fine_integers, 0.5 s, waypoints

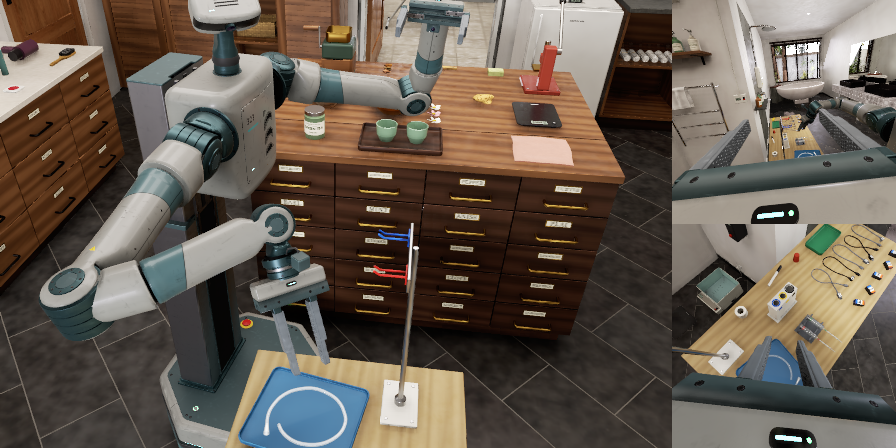R 445 -549 1030, 37 -36 -85, -75 -65 -5, 46. L 516 98 1438, 6 -99 -9, -100 -7 4, 128. Camera 696 -1223 1833, -24 79 -57, 96 29 0
44517,-54933,102976,25978,-12085,7603,4600,51641,9754,143786,13410,-12068,11790,12800

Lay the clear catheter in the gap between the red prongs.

33601,-51651,84232,21392,-18858,4209,4600,51649,9775,143761,13396,-12064,11808,12800
